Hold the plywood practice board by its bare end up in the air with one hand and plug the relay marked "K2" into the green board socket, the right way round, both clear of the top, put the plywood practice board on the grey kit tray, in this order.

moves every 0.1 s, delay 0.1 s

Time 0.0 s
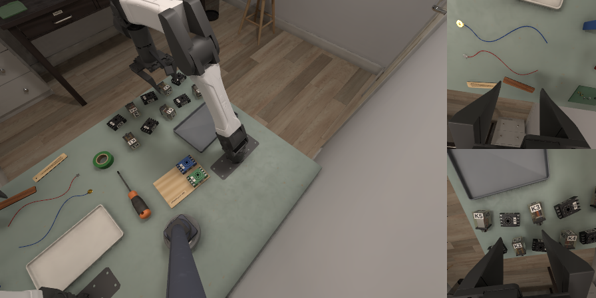C562 R448629383501600498432500426075 L347629274501600500432500426075

hold
R502500492
R505500480500501500500
R510501464500502500500
R513501450501502501500
R516502441501502501500
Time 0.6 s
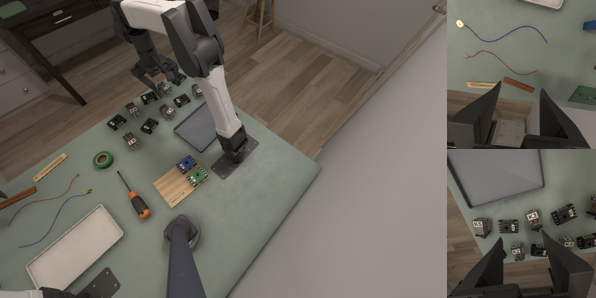C562 R450629375502600498431499427075 L347629274501600500432500426075

R518503437501503501500
R518505437501503500500
R519505437501503500500
R519508438501503500500
R520512440
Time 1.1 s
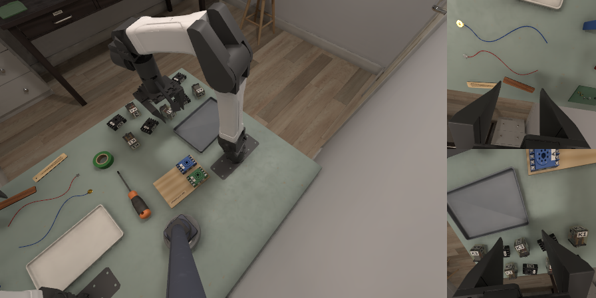C562 R457631348501600499429499430075 L347629274501600500432500426075

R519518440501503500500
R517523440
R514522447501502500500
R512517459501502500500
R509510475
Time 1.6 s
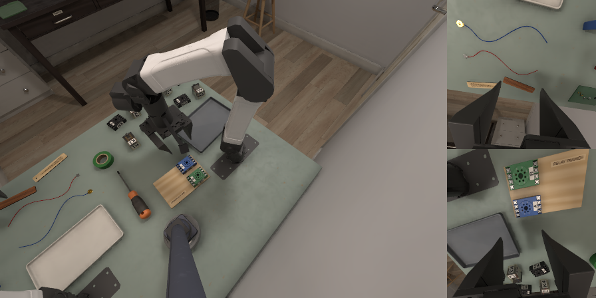C562 R464638322500600499426499432075 L347629274501600500432500426075

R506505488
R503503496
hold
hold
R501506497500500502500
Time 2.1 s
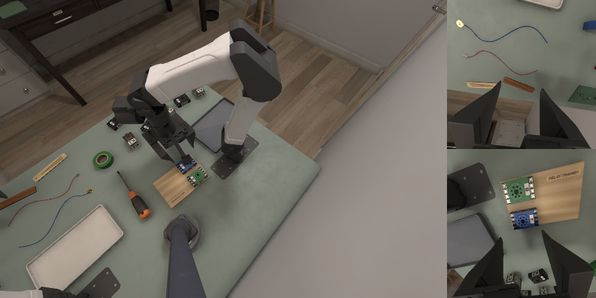C562 R466640318501600499426499433075 L347629274501600500432500426075

R503515492499500503500
R503524489498501503500
R502528489498501503500
R500527492
R500524496
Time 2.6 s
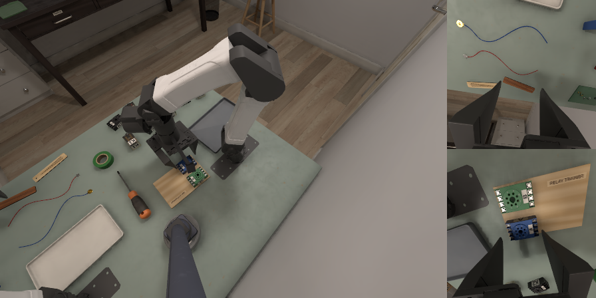C562 R466647314497600497425496434075 L347629274501600500432500426075

R500518498499500500500
R501512498
hold
R501503499
R501503499499500500460
R501503499499500500460
R501503498499500500460
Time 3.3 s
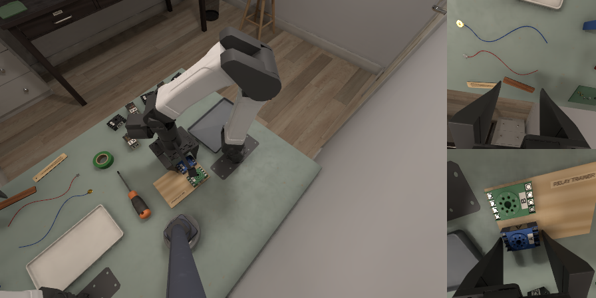C562 R466653314496600496425494434075 L347629274501600500432500426075

hold
R501503499500500500460
R500503499500500500490
R500503499500500500490
R500503499499500500490
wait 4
R500490499 L509495504503500498500
R498477500 L520490508506500495493
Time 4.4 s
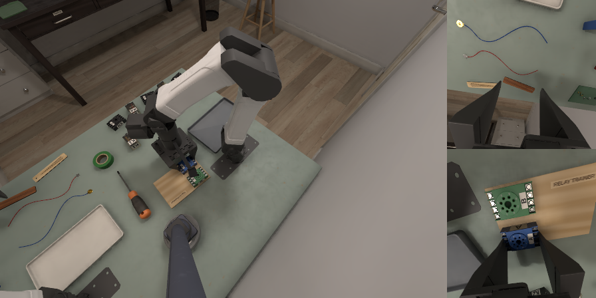C562 R466653314496600496425494434059 L347629274501600500432501426075

R488460501497499503500 L532484512509500492500
R474451502494499508500 L541479515511500489496
R461454503489498512500 L546476516513500488500
R453462504486497515500 L548475516513500487496
R450471506484497516500 L548475516513500487500
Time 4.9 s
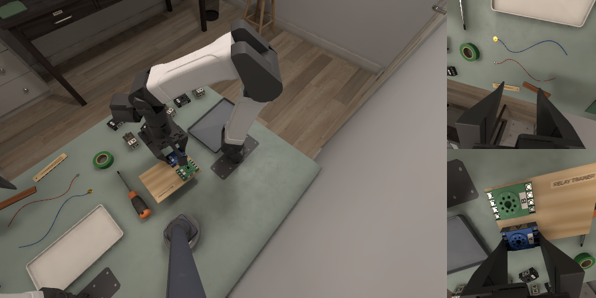C562 R457638315488599489427484433059 L362621280514598515434521428060

R448476507484497516500 L547476517513500487496
R446478508484497516500 L547476517513500487500
R444478509484497517500 L548476517513500487496
R444477509483497518500 L548475517514500487500
R445476510483497518500 L548474516514500487496
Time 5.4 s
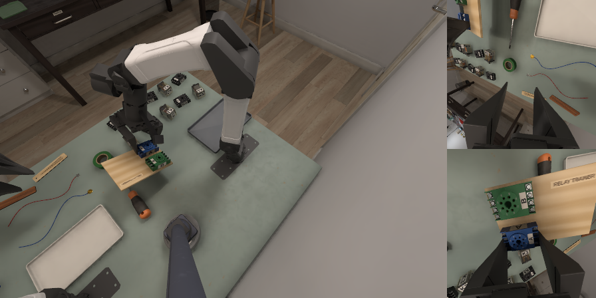C562 R435630319468589468437454437059 L381611288532589534440546435052

R444475509483496518500 L548473516514499487500
R445475508484496517500 L548473515513499488500
R452478506486497515500 L541477513511500490500
R463481505488498512500 L531483509508500492500
R478486502 L518490506505500495500
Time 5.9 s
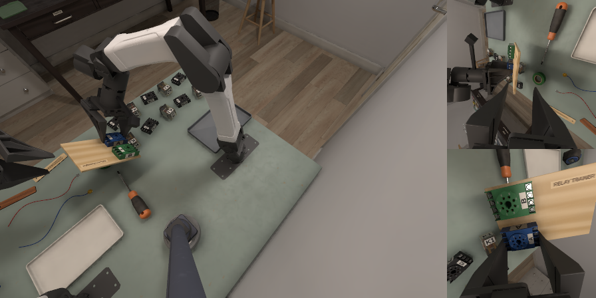C562 R414623323452572449453430446059 L400601294545574550450567446048

L509496502502500497497
L503498501501500499497
R497492499
hold
hold
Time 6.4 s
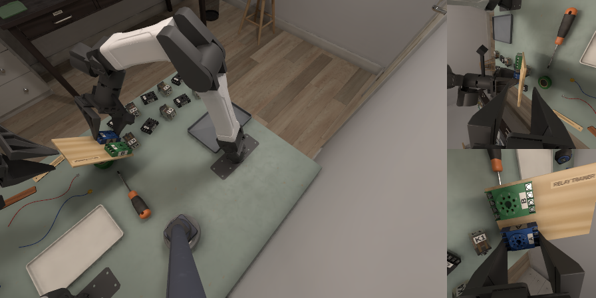C562 R410622324450568447455427448059 L403599295547571552452570447045

hold
L508509505499500497500
L515519510497499495500
L521529514496499494500
L524534518496499495500
L524535520
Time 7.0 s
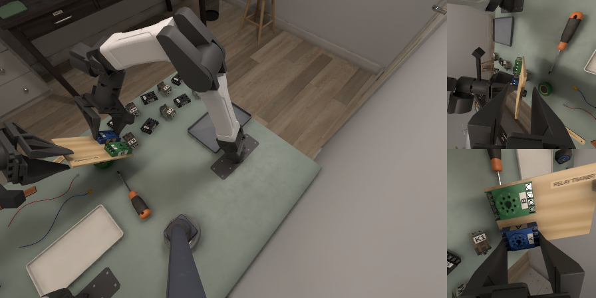C562 R410622324450568447455427448059 L408606298550570550456571445045

L522532520
L516522515
L509513509
L504507504
hold
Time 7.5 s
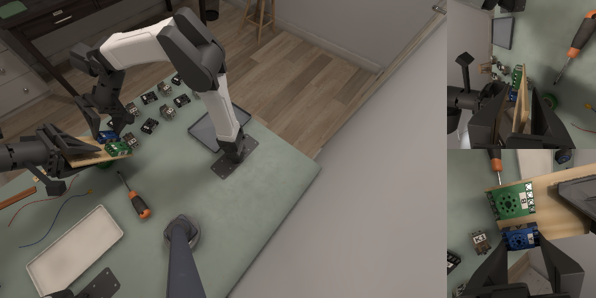C562 R410622324450568447455427448059 L415615305552570549457571444045

hold
L501503500499500500460
L501503500499500500460
L501503500499500500460
hold
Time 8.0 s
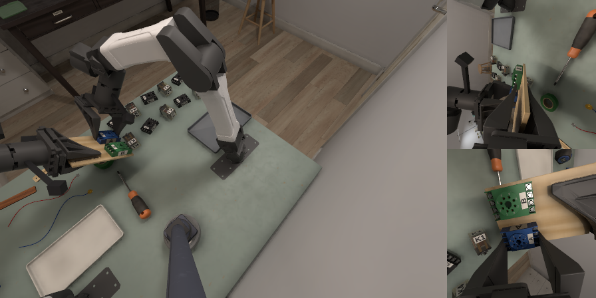C562 R410621324450568447455427448059 L415616305552570549457571444008

hold
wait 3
R497492498497500502515
hold
hold
hold
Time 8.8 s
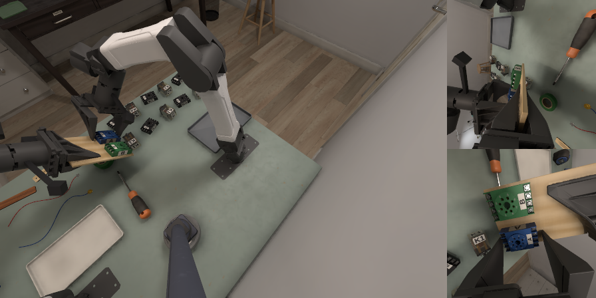C562 R410621323450568446455426449074 L415616305551570549457571443005

R501489504
R509481511
R518476523501500501500 L501502503502501500500
R527476536506501500500 L500502506504503502500
R529483547511503499500 L499500512508505505500
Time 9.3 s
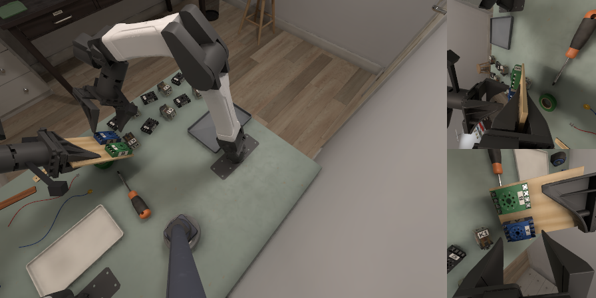C562 R414616329450567446456426449074 L415616305551571549457570443005

R526497554517504498500 L496498516513508508500
R523509557520505497500 L495494520517509510500
R521515558522505497500 L493491523519510510500
R521517559523505497500 L493491524519510510500
R522518560523506497500 L494492524518511511500
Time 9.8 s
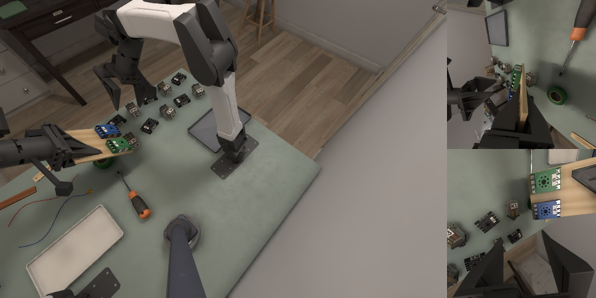C562 R423617349450579465450441437074 L413618309549570552445571456005

R523521559523506497496 L495493523518511511500
R523523558523506496500 L495493523518511511500
R522526557523506496497 L495493523519510510500
R521529556523506496500 L495492524519510510500
R521534555523506497495 L495492523518509510500
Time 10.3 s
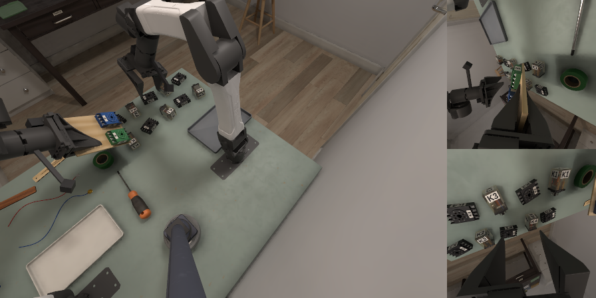C562 R433628377453588502441470425067 L410619317546566560428567482005

R521538555522505497500 L496492520515508508500
R519537549520505497497 L498491516512506506500
R516529539516504497500 L499490512
R511519526510503498500
hold
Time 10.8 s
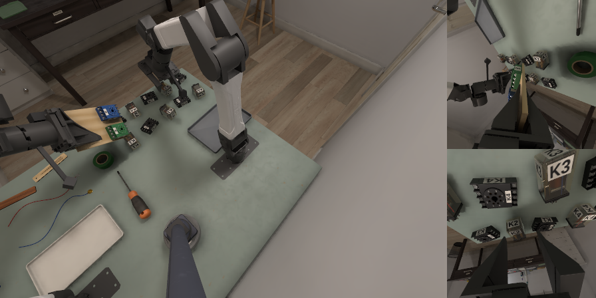C562 R440641397457585531435495424059 L408620321545563563421561495005

R503506505502501499500 L501490508
hold
hold
R499507503502499501495
R495511505504497503491
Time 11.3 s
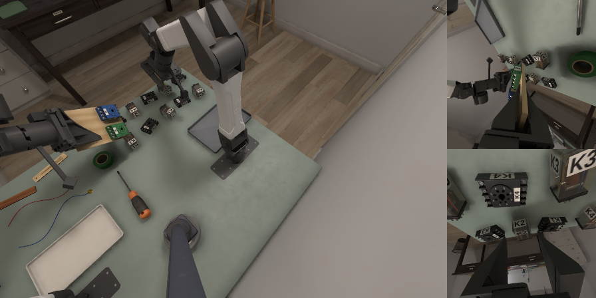C562 R441643400457584534435497424059 L408620321545563564421561495005

R492516508505497504500
R489519508505497504500
R490519510
R492516508
R494512505
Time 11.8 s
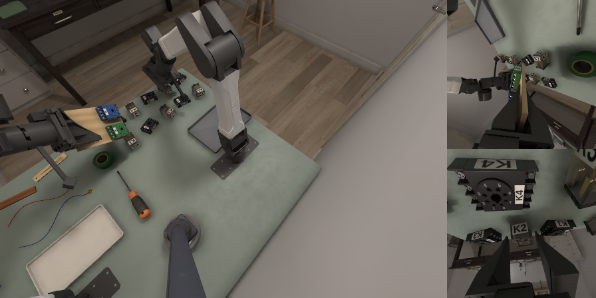C562 R437649403452579538437499422050 L408620321545563564421561495005

R496508502
hold
hold
hold
R497500502500499501460
R497500502500499501460
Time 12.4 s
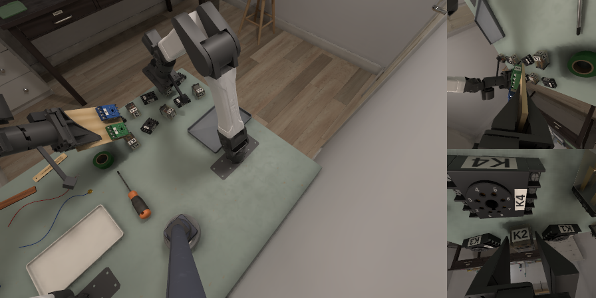C562 R436651404453580537437499422050 L408620321545563564421561495005

R497500500501499500460
R497500500501499500490
R499500501501500500490
R499500501500500500490
hold
R498500501
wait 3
R499486501 L499491511508503502500
R499471500 L498491514510505504500
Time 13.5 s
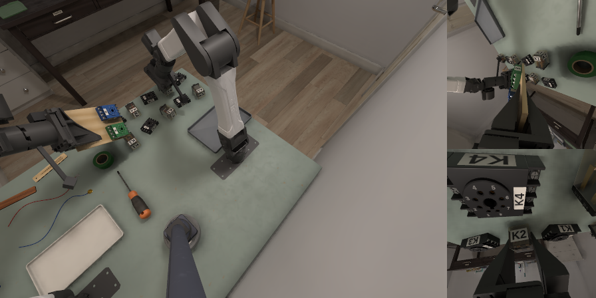C562 R436651404452580537437499422034 L408620321545563564421561495005

R498454492499499501500 L497491518513507506500
R499444484497498502500 L495491520515508507500
R499446466493496503500 L496490522517509508500
R500456449489494504500 L497489522517510509500
R501466436485494503500 L495489523518510509500
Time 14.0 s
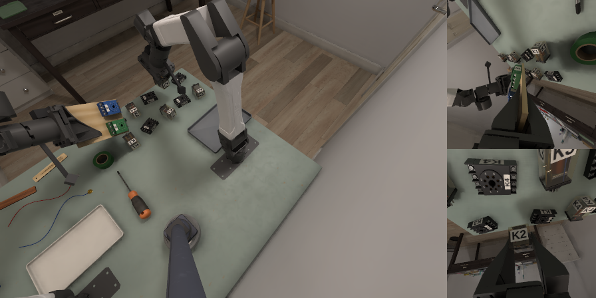C562 R437635396452582530439493421034 L407621326545559567416554509005

R500472433484494503500 L495490523517510509500
R500476432484494503500 L495490523517510508500
R499479431484493503500 L494490522517509508500
R500480429484493503500 L497489520515508507500
R500479428483493503500 L497488516513506506500
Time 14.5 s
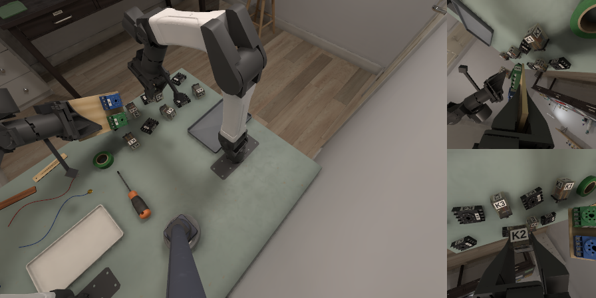C562 R438625367448585504448472420034 L404622333547553570413540528005

R502479429483493503500 L497488512510504504500
R501481432483493503500
R493486446485494502500
R484491462488496502500
R480495481493497502500
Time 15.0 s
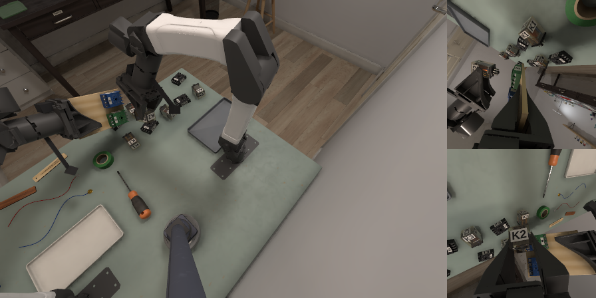C562 R437619339447582479456452424034 L403622334547552571412535532005

R479497494
R484497501
R490497501499500501500
hold
hold
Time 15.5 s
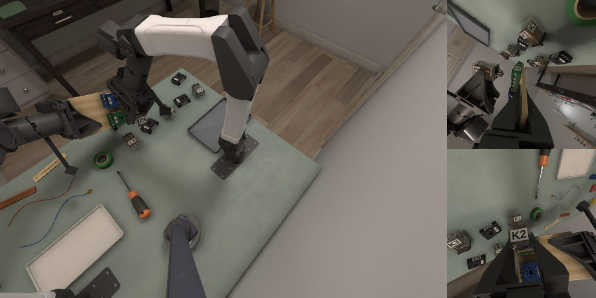C562 R432619337447581475457449426034 L403622334547552571412535532005

R493499500499499502500
R489501501498498501500
R486502501498497501500
R486501500498497502500
R490499501
